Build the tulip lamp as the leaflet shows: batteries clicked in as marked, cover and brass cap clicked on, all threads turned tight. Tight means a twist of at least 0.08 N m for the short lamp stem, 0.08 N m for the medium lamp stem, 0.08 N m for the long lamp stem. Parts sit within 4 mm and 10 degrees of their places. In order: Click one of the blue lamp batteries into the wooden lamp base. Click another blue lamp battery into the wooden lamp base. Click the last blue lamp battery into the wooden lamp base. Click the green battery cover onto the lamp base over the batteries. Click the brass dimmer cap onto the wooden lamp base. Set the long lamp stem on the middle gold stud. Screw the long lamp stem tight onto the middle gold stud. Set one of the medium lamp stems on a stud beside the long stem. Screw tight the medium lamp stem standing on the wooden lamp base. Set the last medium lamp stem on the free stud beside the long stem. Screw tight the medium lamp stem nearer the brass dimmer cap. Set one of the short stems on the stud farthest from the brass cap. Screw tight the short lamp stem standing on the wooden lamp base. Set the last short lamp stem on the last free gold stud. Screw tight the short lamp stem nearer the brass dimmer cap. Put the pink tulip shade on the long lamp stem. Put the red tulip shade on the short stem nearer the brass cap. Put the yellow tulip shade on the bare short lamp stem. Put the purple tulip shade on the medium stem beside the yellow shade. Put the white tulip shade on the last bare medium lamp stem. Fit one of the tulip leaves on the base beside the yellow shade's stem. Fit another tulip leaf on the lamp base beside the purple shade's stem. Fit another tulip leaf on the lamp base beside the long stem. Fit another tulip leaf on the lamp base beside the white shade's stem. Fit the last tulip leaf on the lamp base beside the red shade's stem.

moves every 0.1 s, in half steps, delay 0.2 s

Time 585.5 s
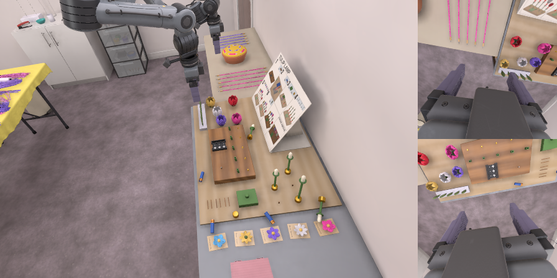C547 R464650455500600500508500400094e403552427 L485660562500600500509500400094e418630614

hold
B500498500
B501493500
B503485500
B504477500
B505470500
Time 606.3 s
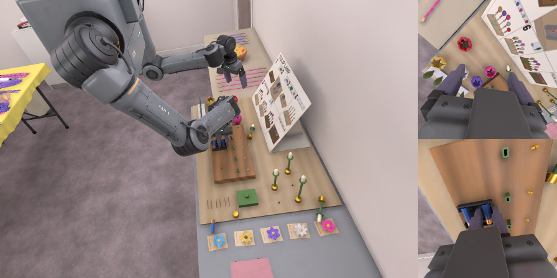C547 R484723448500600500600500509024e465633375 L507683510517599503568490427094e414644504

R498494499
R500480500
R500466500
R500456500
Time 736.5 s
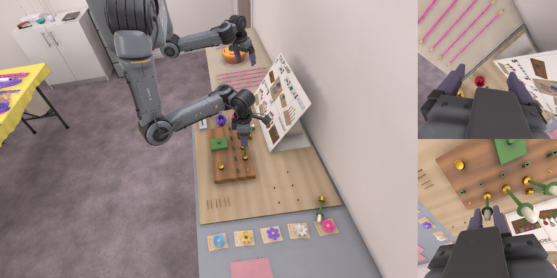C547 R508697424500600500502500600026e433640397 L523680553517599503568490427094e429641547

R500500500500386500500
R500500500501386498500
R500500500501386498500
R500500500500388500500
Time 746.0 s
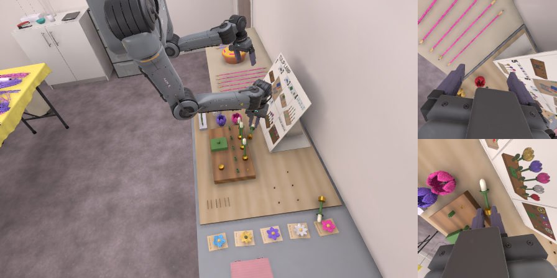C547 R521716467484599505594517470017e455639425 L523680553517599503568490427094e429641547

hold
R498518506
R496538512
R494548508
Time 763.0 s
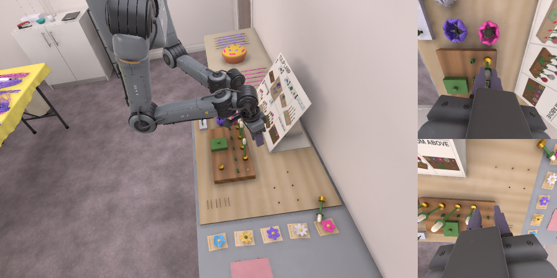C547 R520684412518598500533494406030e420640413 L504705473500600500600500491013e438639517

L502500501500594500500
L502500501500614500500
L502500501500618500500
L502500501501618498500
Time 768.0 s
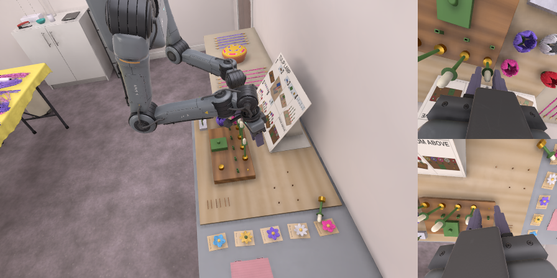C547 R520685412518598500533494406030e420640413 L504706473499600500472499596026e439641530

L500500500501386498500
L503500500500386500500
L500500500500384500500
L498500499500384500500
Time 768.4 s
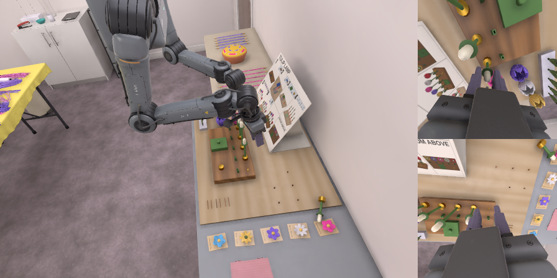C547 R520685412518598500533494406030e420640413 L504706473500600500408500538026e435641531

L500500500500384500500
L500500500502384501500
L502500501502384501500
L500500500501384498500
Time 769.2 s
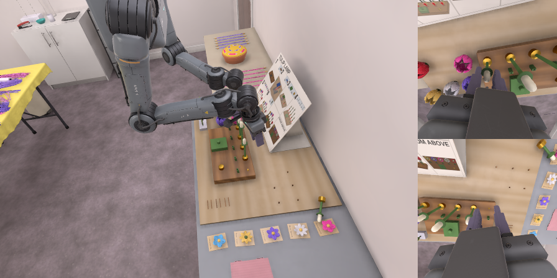C547 R520685412518598500533494406030e420640413 L504706473500600500484500401026e435641526

L500498500502386501500
L500500500501384498500e505496484
L500500500501384498500e500500503
L499500502500392500473e502500501
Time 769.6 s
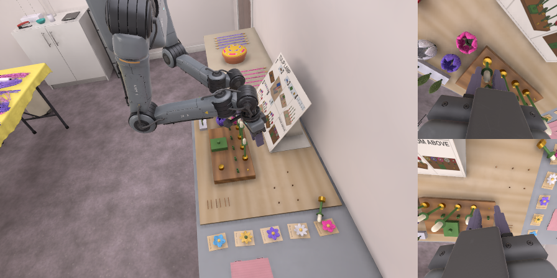C547 R520685412518598500533494406030e420639413 L504706473499600500567500425026e437639518

L500500500500434500500
L500500500500478500500
L500500500
hold
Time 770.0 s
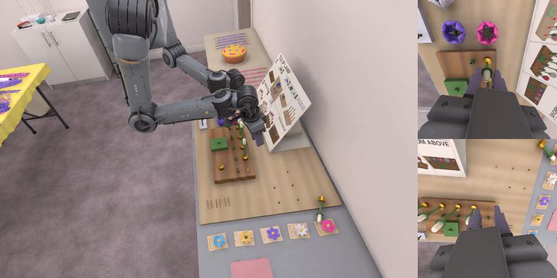C547 R520685412518598500533494406030e420640413 L504706473500600500599500489026e437639518

hold
L501500498500508500500
L501500498500550500500
L501500498500594500500
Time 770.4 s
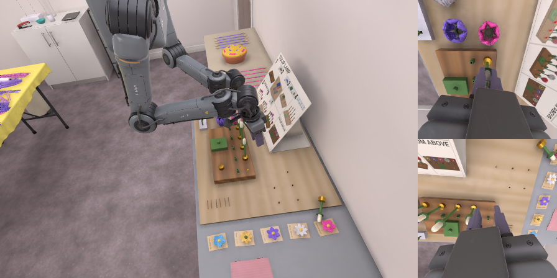C547 R520685412518598500533494406030e420640413 L504706473500600500600500490013e437639518

L501500498500614500500
L501500498500616500500
L501500498500616500500
L501500498501616498500
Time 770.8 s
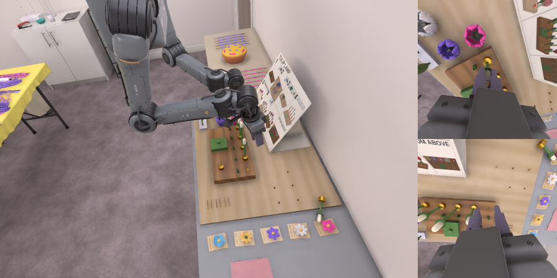C547 R520685413518598500533494406030e420640413 L504706473500600499569500427013e435640524

L501500498501616498500
L501500498500616500500
L501500498501616498500
L501502498501616498500
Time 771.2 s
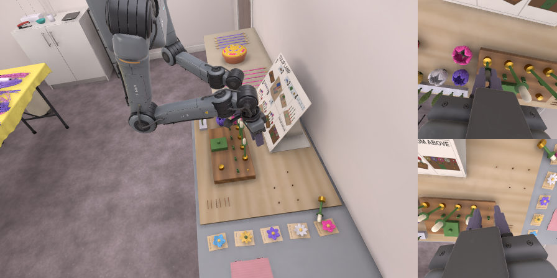C547 R520685412518598500533494406030e420640413 L504706473499600500486500401012e434641529

L501502498500616500500
L501502498500616500500
L501502498500616500500
L501502498500614500500
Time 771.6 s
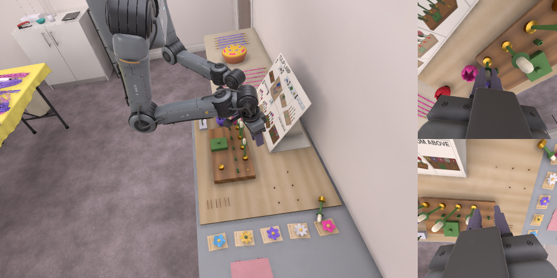C547 R520685413518598500533494406030e420640413 L504706473500600500414500449012e435641530

L501502498498614499500
L500502497498616499500
L500502497500616500500
L500502497500616500500
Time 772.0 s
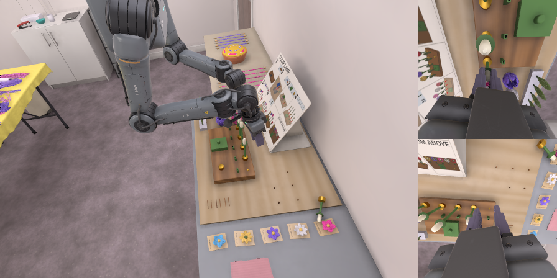C547 R520685412518598500533494406030e420640413 L504706473500600500406500535013e438641530

L500502497500616500500
L500502497498616499500
L500502497498616499500
L500502497500616500500
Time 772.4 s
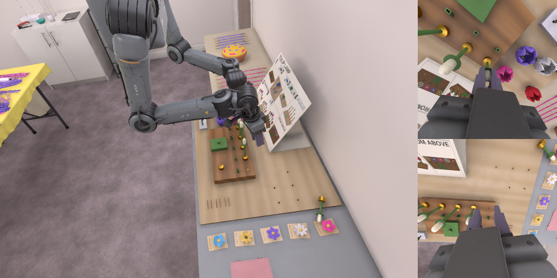C547 R520685412518598500533494406030e420640413 L504706473499600500459499591013e442640530

L501502498500616500500e534492508
L500502500498616499500e511496509
L500502500498616499500e504500508
L501502498498616499500e511498509
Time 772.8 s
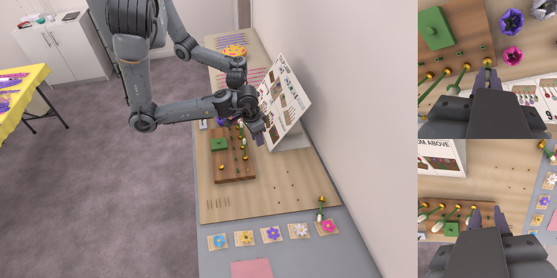C547 R520684412518598500533494406030e420640413 L504706473499600500546500589012e451638530

L501502498498616499500e530492513
L501502498498608499500
L500502500500566500500
L500502503500524500500
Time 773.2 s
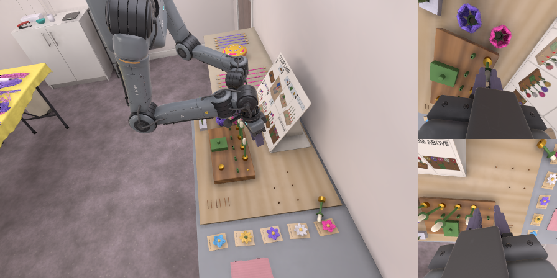C547 R520685412518598500533494406030e420640413 L504706473500600501598500520013e454637531

hold
hold
L502502501500534500500
L502502501500562500500e553476523
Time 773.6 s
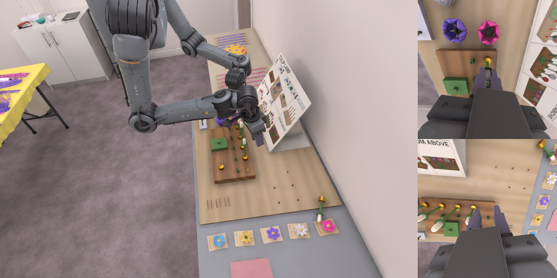C547 R520685412518598500533494406030e420640413 L504706473500600500599500490012e459636534

L502502501500544500500
L502502501501516498500
hold
hold
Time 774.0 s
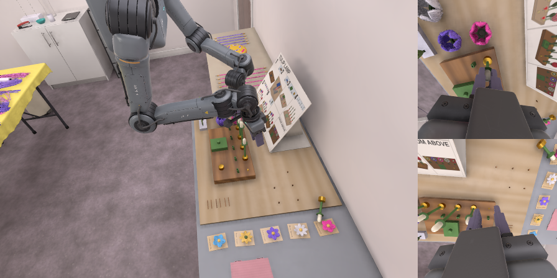C547 R520684412518598500533494406030e420640413 L504706473500600500592500462013e465633537

L502500501500500500517
hold
hold
hold
hold
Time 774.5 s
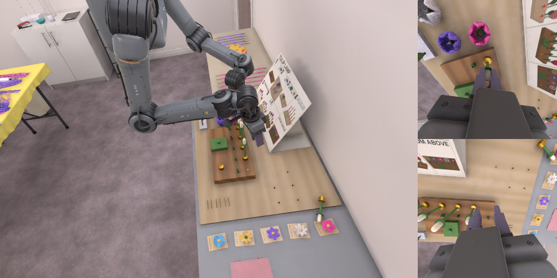C547 R520685412518598500533494406030e420640413 L504706473500600500592500460022e466633537

hold
L500496500500486500500e509494502
L501488498500460500500e525486507
L501480498500442500500e557466518
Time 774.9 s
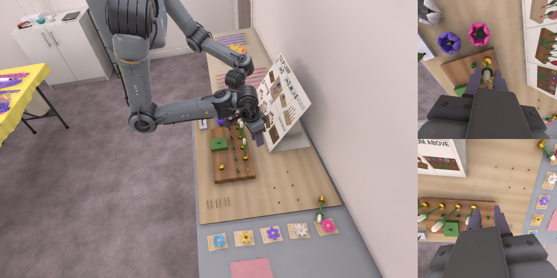C547 R520684412518598500533494406030e420640413 L504706473500600500593500464029e467632537

L502476501500432500500e574452525
L502476504500426500500e568452520
L499478504499418502500e553456516
L498476506499406502500e545460514
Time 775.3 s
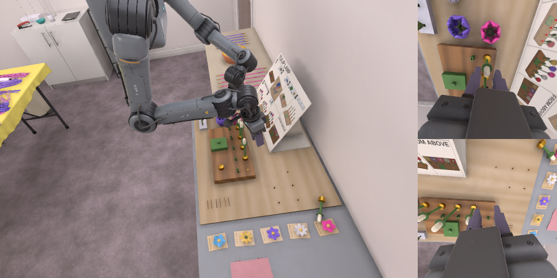C547 R520685412518598500533494406030e420639413 L504702473501600500600499506029e477626540

L502474530500402500500e539458538
L504476561497402498500e535452570
L505478585495402496500e529444593
L504482599495400496500e521436600
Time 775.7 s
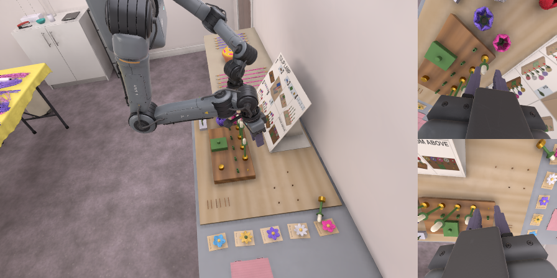C547 R520684412518598500533494406030e420639413 L504696478501600500572499569029e487617546

L505484602495398496500e503442601
L505486602494398495500e473466600
L505486602492398497500
L506486603492398497500
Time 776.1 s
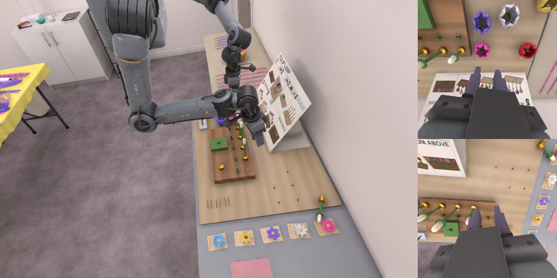C547 R520684412518598500533494406030e420639414 L506692502507600498493502600029e489602573

L506486603494398495500
L506486603492398494500
L506484603490398493500
L505484605490400493500
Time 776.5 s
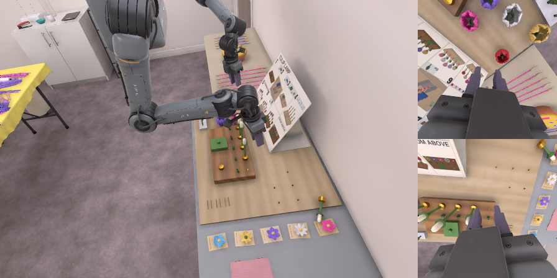C547 R520684412518598500533494406030e420639414 L507689522511599499431508572029e478600589

L505488595491410495500
L505490579491422495500
L503490558494442495500
L501494538497462498500
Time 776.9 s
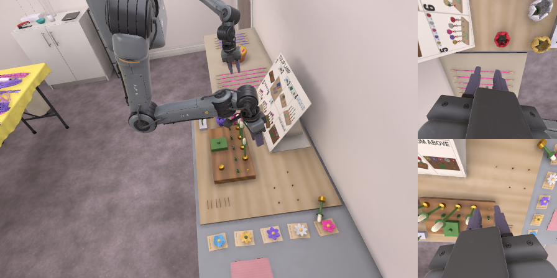C547 R520685412518598500533494406030e420639414 L508686545515599501401515508029e463594604

L503498520498480499500
hold
hold
L500500500
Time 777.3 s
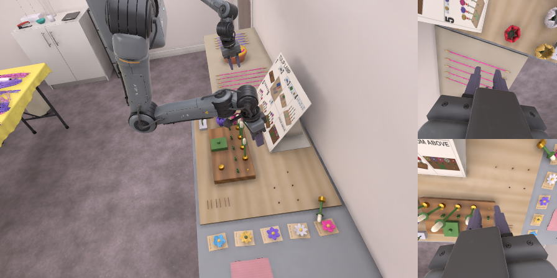C547 R520685412518598500533494406030e420639413 L508684552517599503403517482029e457591608

hold
B500499500
B501495500
B503487500
B505479500
B506472500
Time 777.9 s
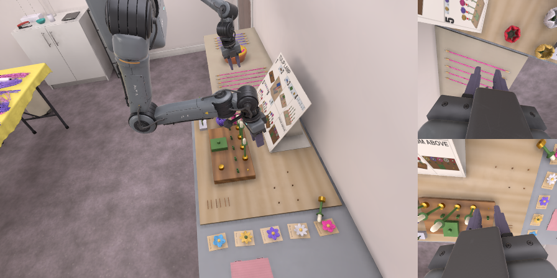C547 R521685411518598500533494406030e421639413 L508684551517599503403517482029e457591607

B507465500
B509459500
B511453500
B512447500
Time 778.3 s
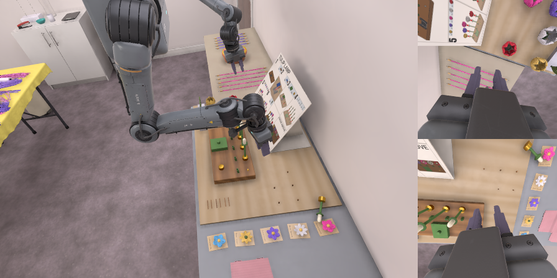C547 R525685395518598500533494406030e426639396 L513684535517599503403517483029e462591591

B513443500
B513440500
B514437500
B515434500
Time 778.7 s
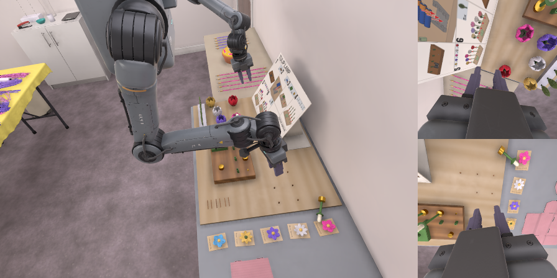C547 R532685374518598500533494406030e432639378 L520684514517599503403517483029e468591573

B515433500
B515432500
B515433500
B514435500
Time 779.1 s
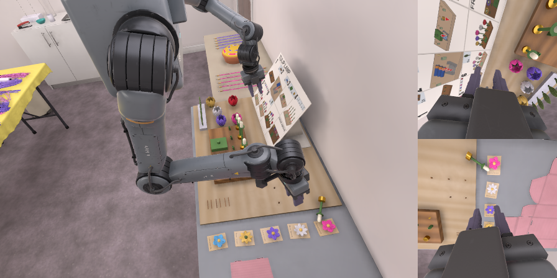C547 R543685341518598500533494406030e443639342 L531684481517599503403517483029e479591537

B514437500
B514440500
B513445500
B511449500
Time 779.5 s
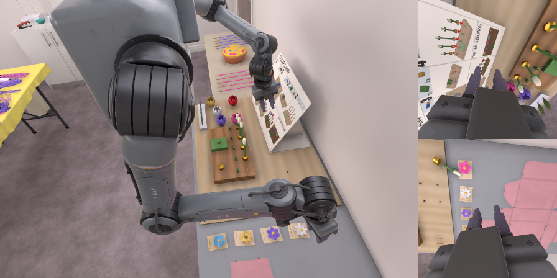C547 R552684313518598500533494406030e452639315 L540684453517599503403517483029e488591509

B510455500
B509461500
B507467500
B505474500
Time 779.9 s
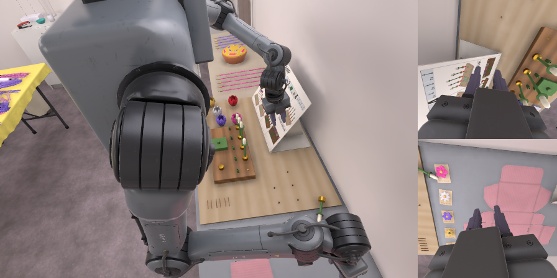C547 R558684295518598500533494406030e457639299 L545685435517599503403517483029e493591493

B504482500
B503490500
hold
hold
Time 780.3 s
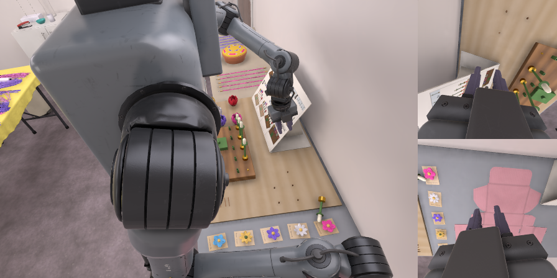C547 R561684285518598500533494406030e461639287 L549685425517599503403517482029e497591482

hold
hold
hold
hold
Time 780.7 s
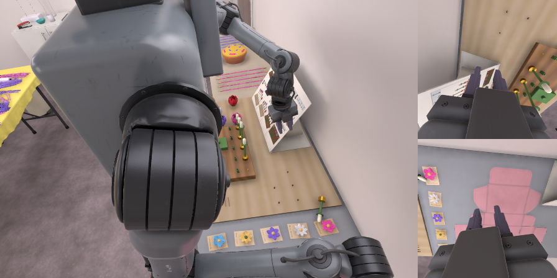C547 R561685285518598500533494406030e461639286 L549684425517599503403517482029e497591481

hold
R500506500e500506500 L500506500e500506500
R500520500e500520500 L500520500e500520500
R500536500e500534500 L500536500e500536500
R500548500e500540500 L500548500e498544499
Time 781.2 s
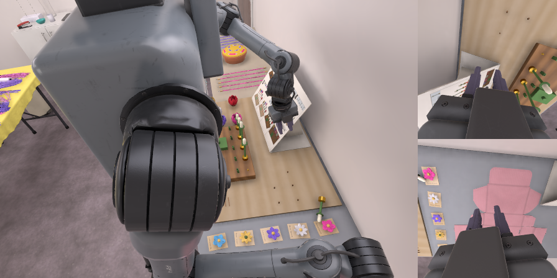C547 R561686285518598500533494406030e461640286 L549686425517599503403517482029e497591481

R500550500e499540502 L500550500e498544499
R500542500e499540502 L500542500e500540500
R500538500e500540500 L500538500e500538500
R500534500e500540500 L500534500e502538501
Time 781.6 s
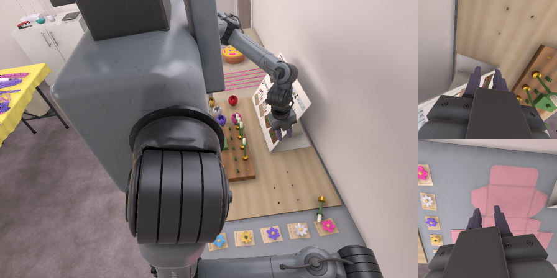C547 R561696285518598500533494406030e461648286 L549696425517599503403517483029e497600481

R500524500e501538498 L500524500e500532503
hold
hold
hold
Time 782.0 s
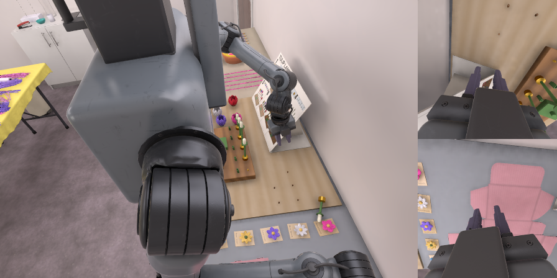C547 R561702285518598500533494406030e461658286 L549702425517599503403517483029e497609481

hold
hold
L507504480502504501503
L516508457502510504500
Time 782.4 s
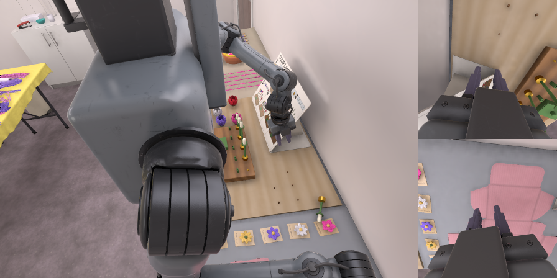C547 R561702285518598500533494406030e461657286 L549702425517599503403517482029e497609481

L526514427504518505500
L536518407505524506500
L539520394505526509500e602526407
L541520391507528510500e615500397
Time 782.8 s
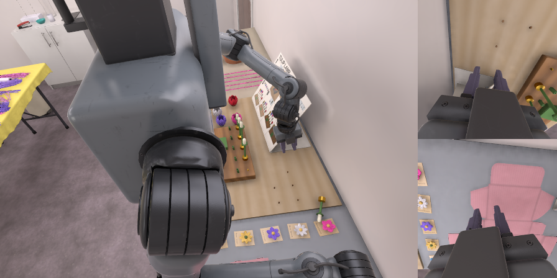C547 R561702285518598500533494406030e461657286 L553705413514599503401514493032e505614474

L543520392508528509500e612484387
L542520393510528507500e593486380
L540520392508528506500e579484371
L540520392508526506500e560490367
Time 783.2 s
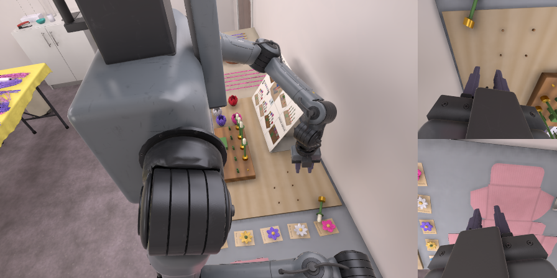C547 R561702285518598500533494406030e461657286 L564710386508599508402506518032e533615445

L539516404508524506500e538498375
L529516419506520505500
L518520453504512501500
L509524482
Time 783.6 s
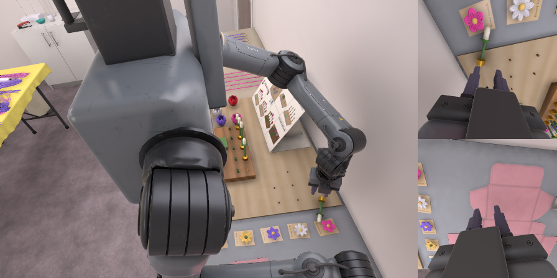C547 R561702285518598500533494406030e461657286 L571713367505599512406501534032e542614423

L503516500500502500500
L500506500
hold
hold
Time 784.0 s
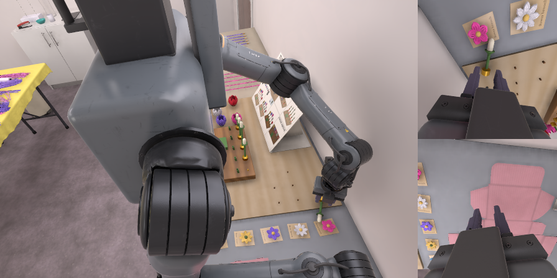C547 R561702285518598500533494406030e461657286 L573717363505599513407500538032e543615413

L497512498500498500493
L495526494
L496532495501498498500
L500532500
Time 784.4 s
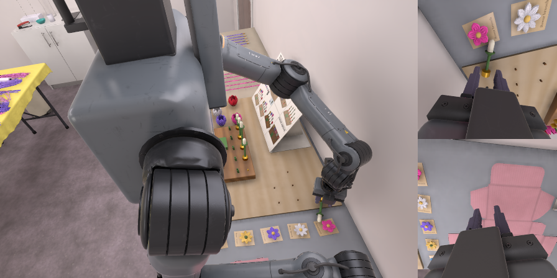C547 R561702285518598500533494406030e461657286 L573720362505599513407500537032e542617411

L502532501
L502534504
L502530504
L500524503
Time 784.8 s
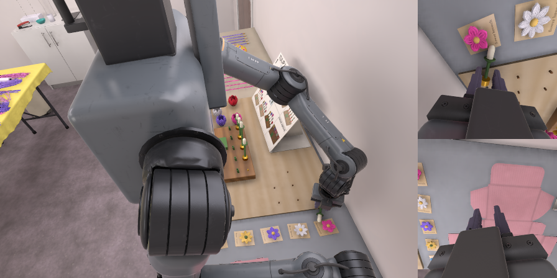C547 R561702285518598500533494406030e461657286 L573728362505599514407500537025e540620408

hold
L502504501
hold
L500500500500500500475
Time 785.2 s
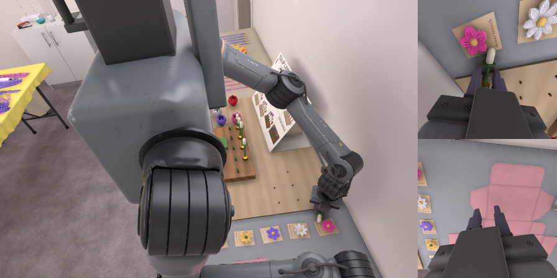C547 R561702285518598500533494406030e461657286 L573731362505599514407500537025e539622407

hold
hold
hold
hold
